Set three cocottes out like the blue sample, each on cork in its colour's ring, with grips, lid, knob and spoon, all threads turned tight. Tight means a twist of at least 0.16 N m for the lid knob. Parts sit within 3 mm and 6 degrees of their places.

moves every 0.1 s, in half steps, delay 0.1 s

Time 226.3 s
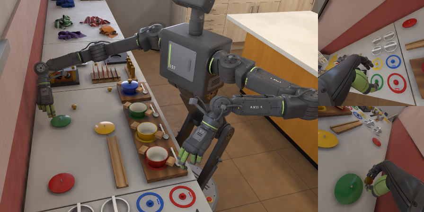C534 R372711540500600500529500404019t515529624i525564625m506563624r490542556l478542551e428650593 L532676426500600500574500567052t515487624i524419626m506420625r490460566l478461560e628624446

hold
hold
hold
hold
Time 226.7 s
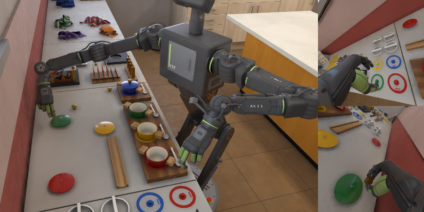C534 R372711541500600499529499404019t515529624i524564625m506563624r490542556l478542551e428650592 L532675428500600500574500567052t515487624i524419626m506420625r490460566l478461560e628624446

Rt504523492i497484495m500492497r500501499
hold
hold
hold
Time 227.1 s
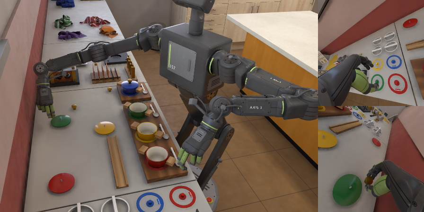C534 R372711540500600500529500404019t516529624i524564626m507563624r490543556l478542551e428650592 L532675427500600500574500567052t515487624i524419626m506420625r490460566l478461560e628624445

R510504513
R517514525
R521518536
R523520537499500497500
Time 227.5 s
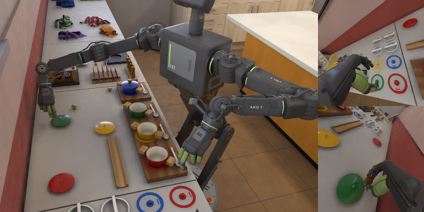C534 R374713544500600500529500404019t516529624i524564626m507563624r490543556l478542551e429652599 L532675427500600500574500567052t515487624i524419626m506420625r490460566l478461560e628624445

R519524532
R515528524
R510524513
R505520504
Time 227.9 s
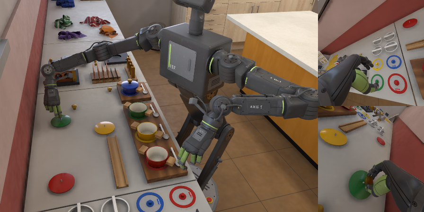C534 R377719550501600499529499404019t516529624i524564626m507563624r490543556l478542551e431654603 L532675427500600500574500567052t515487624i524419626m506420625r490460566l478461560e627624445

hold
R502502501
hold
hold
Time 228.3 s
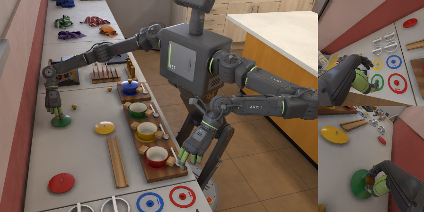C534 R378721550501600499529499404019t515529624i524564626m507562624r490543556l478542551e431655603 L532675427500600500574500567052t515487624i524419626m506420625r490460566l478461560e627624445

R502502501502508501500t504522493i497485495m499493498
R502502501502524501500t504521493
R503504503500546500500
R501504503500574500500t503520494i497486495m500495498
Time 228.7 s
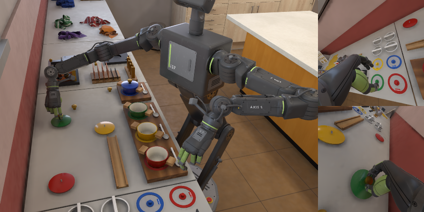C534 R377721550501600500511499401019t516529624i524564626m506562625r490543556l478542551e433655610 L532675427500600500574500567052t515487624i524419626m506420625r490460566l478461560e627624445

R503504503502592501500t503519494
R503504503503592503500
R501506507506578511500i498487496
R500508509512566518500
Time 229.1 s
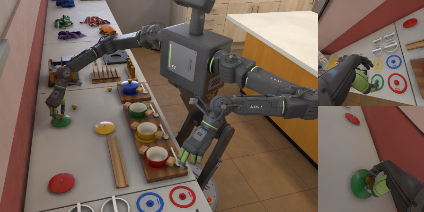C534 R377721550498600502450501413019t517529624i523564625m506562624r490543556l478542551e437650624 L532675427500600500574500567052t515487624i524419626m506420625r490460566l478461560e627624445

R502506510512574512500
R503506503500600500500t501518495m500496499
R502504496484626493500
R500504496482626496500
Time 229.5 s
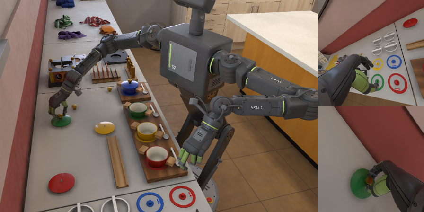C534 R378721551499600503406500467020t514528624i523564625m506562625r490543556l478542551e438654622 L532675427500600500574500567052t515487624i524419626m506420625r490460566l478461560e627624445

R500504496493612501500
R502504496499600502500t505520494i499489496
R501504498502598501500
R501502498502596501500
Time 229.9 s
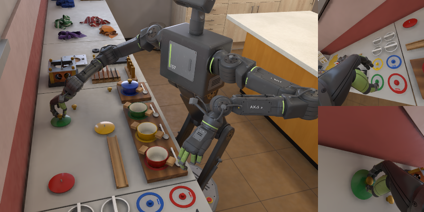C534 R378721550499600498406500535020t513528624i523563625m506562625r490543556l478542551e438662612 L532675427500600500574500567052t515487624i524419626m506420625r490460566l478461560e627624445

R501502498502574501500
R501502498502536501500
hold
R502502501500502500500
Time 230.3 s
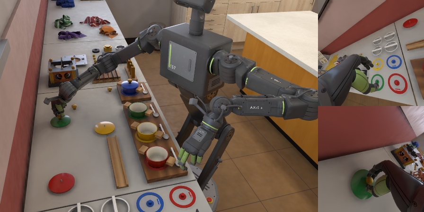C534 R378721550499600500429499571020t514529624i524564625m506563625r490543556l478542551e437668597 L532675427500600500574500567052t515487624i524419626m506420625r490460566l478461560e627624445

hold
R499498502t502509498i499494499m500497499
R500500500501500498500t499500500i500499500m500499500
Rt500498500i500502500m500502500
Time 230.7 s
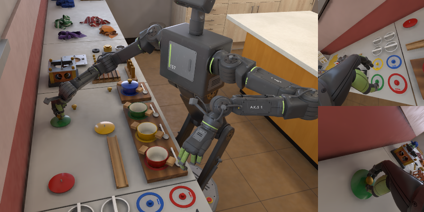C534 R378721550499600500429499571021t514528624i524564625m506563625r490543556l478542551e437668597 L532675427500600500574500567052t515487624i524419626m506420625r490460566l478461560e627624445

Rt500496500i500504500m500504500
R500500500498478499500t501495500i500506500m500508500r500499502l500499501
R500498500498440499500i500505500m500508500r500498506l500498504
R501498503500412500500t501498500r500498506l500499503
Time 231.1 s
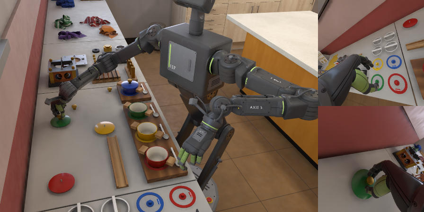C534 R377721549500600500417500555033t514523624i524570625m506570625r490541558l478540553e438667602 L532676426500600500574500567052t515487624i524419626m506420625r490460566l478461560e627624445

R502498505500402500500m500501500r500497504l501499505
R503498503498402499500r500500504l501499504
R502496501498404499500l501499504e502448569
R502496501498408499500r500501503l500500502
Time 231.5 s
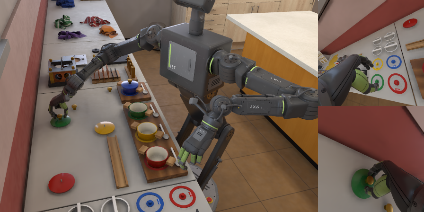C534 R378722550500600501400500494035t515522624i524571625m506572625r490540564l479539558e439661616 L532675427500600500574500567052t515487624i524419626m506420625r490460566l478461560e627624445

R499496502498416499500
R501498503498422499500l500500501e495462522
R499496502496430498500
R498494504498438499500
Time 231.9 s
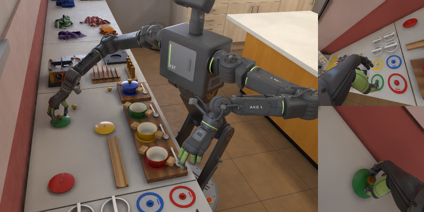C534 R378722550501600501426501432035t515522624i524571625m506572625r490540566l479539560e438650625 L532675427500600500574500567052t515487624i524419626m506420625r490460566l478461560e627624445

R499496502497442501500
R499496502497440501500
R500496500498436499500
R503496499500434500500
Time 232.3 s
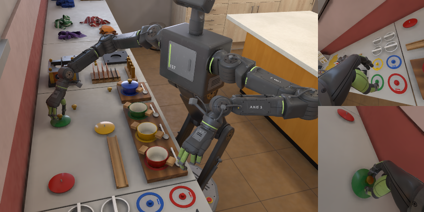C534 R377721550501600501463501407035t515522624i524571625m506572625r490540566l479539560e437651622 L532675427500600500574500567052t515487624i524419626m506420625r490460566l478461560e627624445

R503496499499426502500
R502496501499416502500
R503496499498424499500
R503496499498450499500
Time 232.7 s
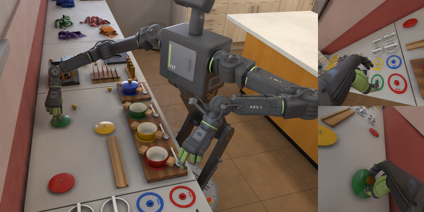C534 R377721550500600500513500401035t515522624i524571625m506572625r490540566l479539560e434655612 L532675427500600500574500567052t515487624i524419626m506420625r490460566l478461560e627624445

R502496501500474500500
R503498503502490501500
hold
R501498503
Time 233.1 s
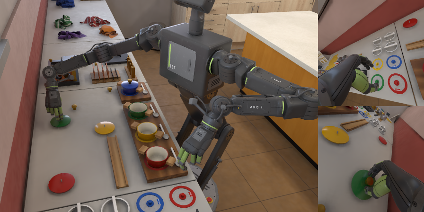C534 R378721550500600500530500405035t515522624i524571625m506572625r490540566l479539560e432656603 L532675427500600500574500567052t515487624i524419626m506420625r490460566l478461560e627624445

hold
Rt500511500i500488500m500489500
R500496500
Rt500503500i500498500m500499500
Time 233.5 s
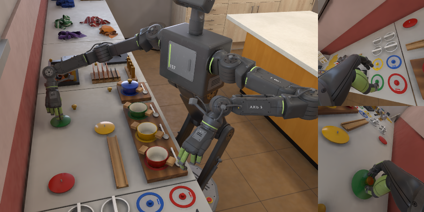C534 R378721550500600500530500405022t515527625i524564626m506565626r490540566l479539560e432655603 L532675427500600500574500567052t515487624i524419626m506420625r490460566l478461560e627624445

R501496503t501508497i499498498m500499498r500500499l500500498
R501498503t502516495i498494497m500495497r500500497l501500497
R502502501t502519494i498491497m500491496
R502502501500508500500t502517495r500500497l501501497
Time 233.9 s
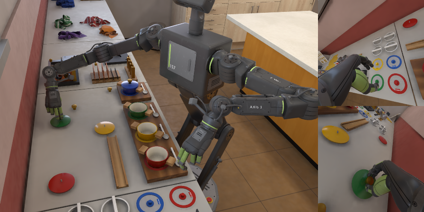C534 R378721550500600500530500405021t515529624i524565625m506566625r490540564l479539558e432655603 L532675427500600500574500567052t515487624i524419626m506420625r490460566l478461560e627624445

R502504501500524500500t502518495i499490497m500491497r500500497
R502506501500546500500l500500498
R501506503502570501500r500500497l500500498
R501506503502588501500
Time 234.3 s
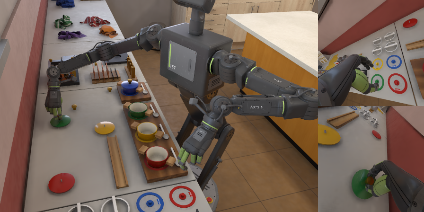C534 R377721550500600501497501400020t515529624i524564625m506565624r490540560l479540554e435655614 L532675427500600500574500567052t515487624i524419626m506420625r490460566l478461560e627624445

R503506503502592501500r500501497l500501498
R501508507504584506500
R500508509508572512500
R503508508508576508500t501518494i498491498r499501498l500501499
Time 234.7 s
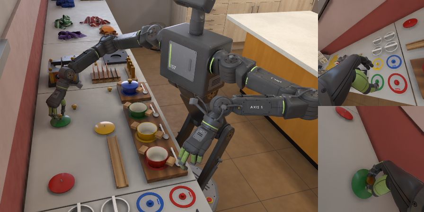C534 R377721550497600504440501420020t515530624i524564625m506565625r491541558l479541552e438650624 L532675427500600500574500567052t515487624i524419626m506420625r490460566l478461560e627624445

R504508502496598498500
R503506499489612495500
R502506501492608499500
R502508501500598500500
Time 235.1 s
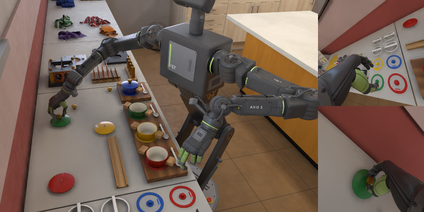C534 R377721550500600500404500473020t513530624i524564625m506566625r490542556l478541551e439655623 L532675427500600500574500567052t515487624i524419626m506420625r490460566l478461560e627624445

R504508502503594499500
R504506502502594501500t504518495r500501499l500500499
R504506502502594501500
R504506502503590499500
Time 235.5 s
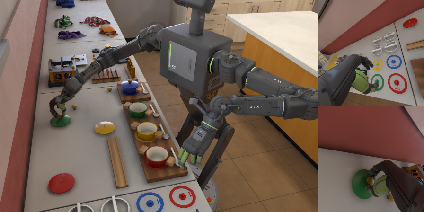C534 R377721550499600499409500542020t514530624i524564625m506566625r490542556l478542551e438665609 L532675427500600500574500567052t515487624i524419626m506420625r490460566l478461560e627624445

R504506500503562499500
R506506501
hold
hold
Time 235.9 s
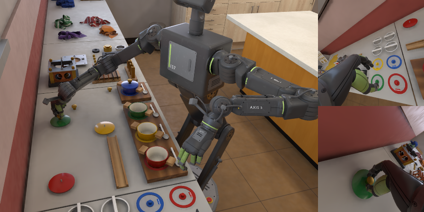C534 R377721550499600500430499571020t514530624i524564625m506566625r490543555l478542551e438669596 L532675427500600500574500567052t515487624i524419626m506420625r490460566l478461560e627624445

R502500501t503515496i499492498m499491497
R504502502500500496500t501506498i499497499m500496499
Rt500499500i500501500m500501500
R504502500501494498500t500497500i500503500m500503500
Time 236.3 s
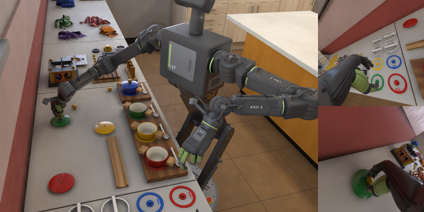C534 R377721550501600500430501571022t514529624i524565625m506566625r490543555l478542551e438669596 L532675427500600500574500567052t515487624i524419626m506420625r490460566l478461560e627624445

R504502502500460500500t500496500i500504500m500505500
R503502503498422499500t500494500i499505500m500505500r500498502l500499503
R503498503498406499500t501496500r500498506
R501498503498402499500m501500500r500499504l501498506
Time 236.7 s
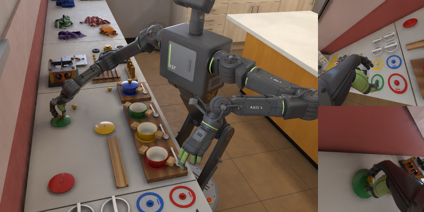C534 R378722550501600500408501540032t514524624i524571626m506572625r490541557l478541552e438667604 L532675427500600500574500567052t515487624i524419626m506420625r490460566l478461560e627624445

R501498503498402499500m500499500r500500507l501499503e501450577
R502496501498404499500
R500496500498410499500r500500504l500500502
R499496502498418499500r500500502l500500503
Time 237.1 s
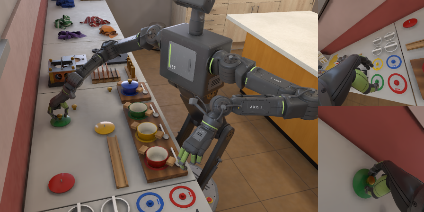C534 R378722549501600502408502461034t515523624i523572626m506572625r490541565l478539556e439656622 L532675427500600500574500567052t515487624i524419626m506420625r490460566l478461560e627624445

R499496502497424501500l500500502e493462516
R499496502497434501500l501500502
R498494504498440499500
R499496502498438499500
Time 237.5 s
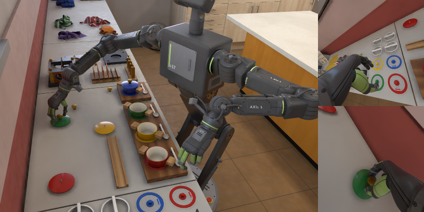C534 R378722550500600502435502424034t515523624i523572626m506572625r490540566l479539559e438651624 L532675427500600500574500567052t515487624i524419626m506420625r490460566l478461560e627624445

R500496500497436501500
R502496501497434501500
R503496499500430500500
R503496499500418500500
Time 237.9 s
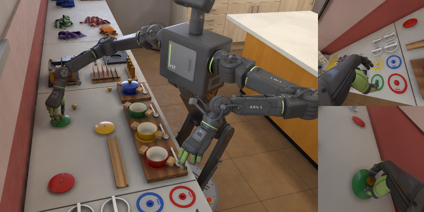C534 R378722550500600501478501403034t515523624i523572626m506572625r490540566l479539560e437653620 L532675427500600500574500567052t515487624i524419626m506420625r490460566l478461560e627624445

R503496499498418499500
R503496499497440501500
R502496501499468502500
R501496503502486501500t500500501
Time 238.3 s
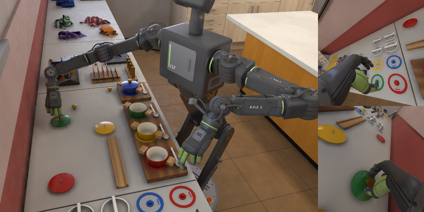C534 R378721549499600500528500404034t515523624i523572626m506572625r490540566l479539560e432656604 L532675427500600500574500567052t515487624i524419626m506420625r490460566l478461560e627624445

hold
R501498503
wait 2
Rt500504500i500497500m500498500
R499496502t500507500i500488500m500488500
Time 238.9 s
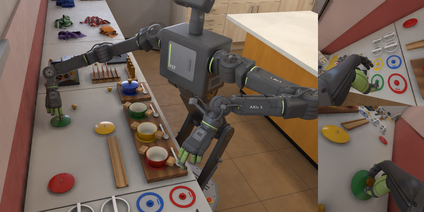C534 R378721550499600501530501405034t515523625i523572626m506572625r490540566l479539560e432656603 L532675427500600500574500567052t515487624i524419626m506420625r490460566l478461560e627624445

R498494505
R498494504t500505498i500500499m500501499
R498496504t500511496i499501498m500502498r500500498l500500498
R500498500t501518494i499497497m500498497r500500497
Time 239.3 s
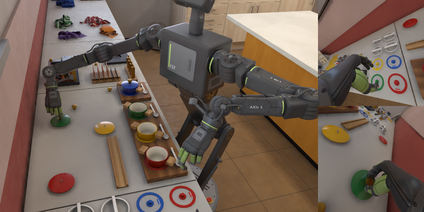C534 R377721550499600501530501405024t516527625i524565626m506566625r490540566l479539559e432656603 L532675427500600500574500567052t515487624i524419626m506420625r490460566l478461560e627624445

R503502499t501517495i499492497m500493497r500500497l501500497
R502502501500512500500i499490498m499491497r500500497
R502504501500528500500r500500497l501501498
R501506503502552501500r500500497l500500498
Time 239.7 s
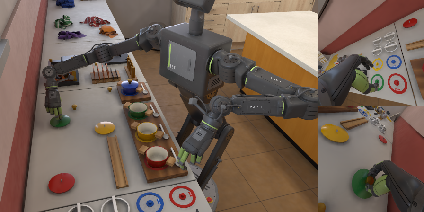C534 R377721550500600501524501403021t515530623i524566625m506566624r490540562l479539556e433656606 L532675427500600500574500567052t515487624i524419626m506420625r490460566l478461560e627624445

R503508503502576501500m500493498r500500497l500500498
R503506503502588501500
R503506503502590501500t503516496r500501497l500501498
R502508505504582506500
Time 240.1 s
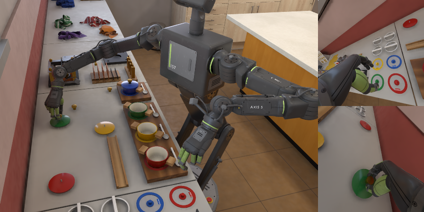C534 R377721550500600502469502405020t514530623i524565625m506566624r490540559l479540554e437653621 L532675427500600500574500567052t515487624i524419626m506420625r490460566l478461560e627624445

R503510508507576510500
R504508506505584504500r499501499l500501498
R503508503497602497500
R502508501493608497500
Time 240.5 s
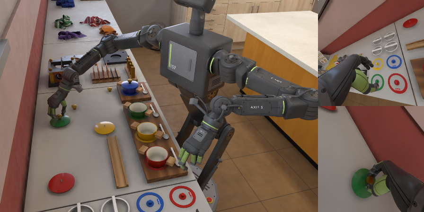C534 R377721550498600504425501434020t515531624i524566625m506566624r490541557l478541552e438652624 L532675427500600500574500567052t515487624i524419626m506420625r490460566l478461560e627624445

R502508501496602500500i498491497r500501499
R502508501502596501500
R501506503503594499500
R501506503503594499500
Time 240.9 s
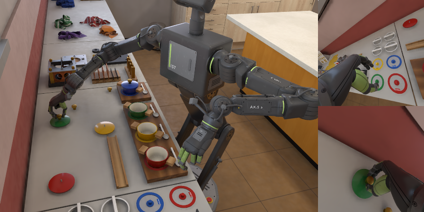C534 R377721550501600500401501512020t514531624i524565625m506566624r490542556l478542551e439664612 L532675427500600500574500567052t515487624i524419626m506420625r490460566l478461560e627624445

R503506503504594502500
R503506503504588502500
R504506502503554499500
R505506504t504516495r500501500
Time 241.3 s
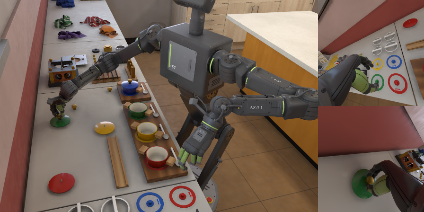C534 R377721549500600499428501569020t514531624i524565625m506566624r490542556l478542551e438669596 L532675426500600500574500567052t515487624i524419626m506420625r490460566l478461560e627624445

R505506504501504498500
hold
R501498503500500500500t503512497i499493498m500495498
R501500503t501504499i500497499m500498499
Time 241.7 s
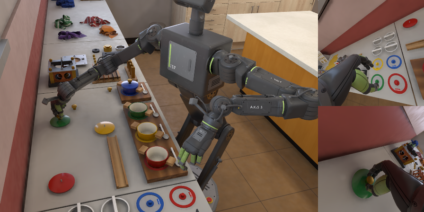C534 R377721549501600499430501572020t515531624i524566625m506566624r490543556l478542551e438669595 L532675427500600500574500567052t515487624i524419626m506420625r490460566l478461560e627624445

R503504503502500501500t500499500i500501500m500501500
Rt500497500i500503500m500503500
R504502502503494499500t500496500i500504500m500504500
R503500503500460500500
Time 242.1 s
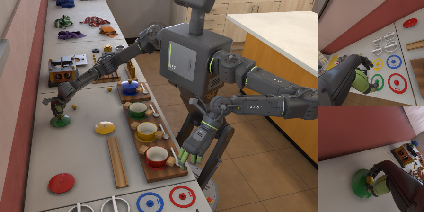C534 R377722550500600500430500572024t515529624i524568625m506567624r490543556l478542551e438670595 L532675427500600500574500567052t515487624i524419626m506420625r490460566l478461560e627624445

R501498503500422500500m500501500
R502498505500404500500t500497500i500499500r500499502l500499501
R503496503498402499500i500500501m500500501r500498506l501498505e502456589
R501496503498402499500m500501501r500499504l500499504
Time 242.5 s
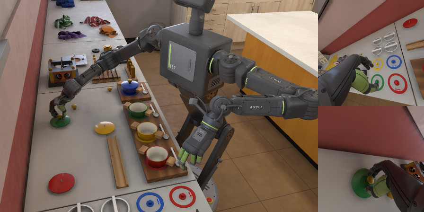C534 R378722550500600501403500523031t515524624i524570625m506570624r490542557l478541551e439664613 L532675427500600500574500567052t515487624i524419626m506420625r490460566l478461560e628624445

R502496501498402499500i500501500r500497504l500499502
R500498500496410498500t500499500r500498503l500500502
R502496501496416498500m501501500r500499504e494452532
R501494503498424499500r500501503
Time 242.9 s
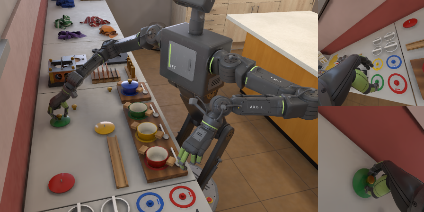C534 R378722550500600501408501461033t515523624i524571625m506571625r490540563l478539555e440656623 L532675427500600500574500567052t515487624i524419626m506420625r490460566l478461560e627624445

R498494504497434501500r500500502l500500502
R497496501497438501500r500500501
R499496502498438499500
R500496500498438499500l501500501
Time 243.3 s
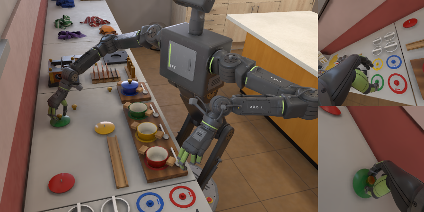C534 R378722550500600501440501420034t515523624i524571625m507572625r490540566l478540558e438651624 L532675427500600500574500567052t515487624i524419626m506420625r490460566l478461560e627624445

R500496500497434501500l501500501
R503494499497428501500
R503494499500420500500l500499501
R503496499499420502500
